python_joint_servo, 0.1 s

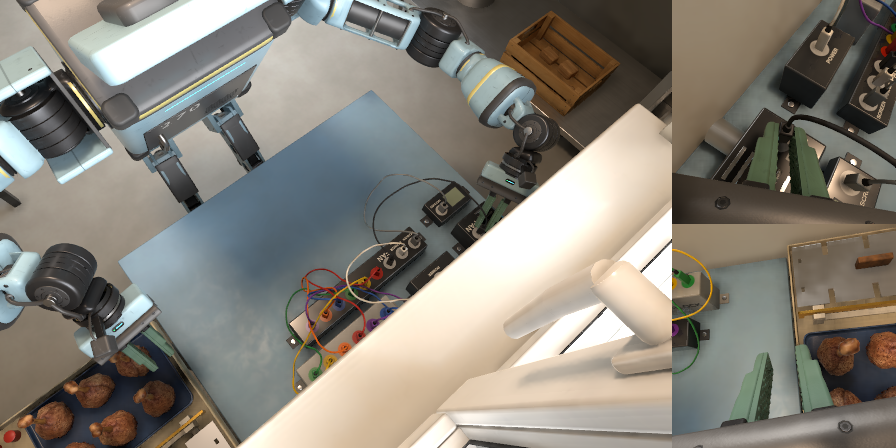R joints 143 80 -106 134 70 -69 52, 475 -335 197, 57 6 -82, 10 -99 0, 23. L joints 89 47 -51 65 -75 72 116, 651 313 90, 26 -67 -70, -93 -36 0, 12. Torso joints 376. Base. Camera 722 -190 991, -28 27 -92, 65 76 3
right.servo_j([2.490, 1.403, -1.857, 2.341, 1.230, -1.208, 0.910])
right.gripper.move(0.023)
left.servo_j([1.553, 0.816, -0.884, 1.135, -1.315, 1.264, 2.031])
left.gripper.move(0.012)
torso.move(0.376)
base.move(0.000, 0.000, 0.000)

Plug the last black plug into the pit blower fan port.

right.servo_j([2.488, 1.398, -1.858, 2.336, 1.230, -1.207, 0.910])
left.servo_j([1.535, 0.801, -0.888, 1.109, -1.317, 1.248, 2.005])
left.gripper.move(0.000)
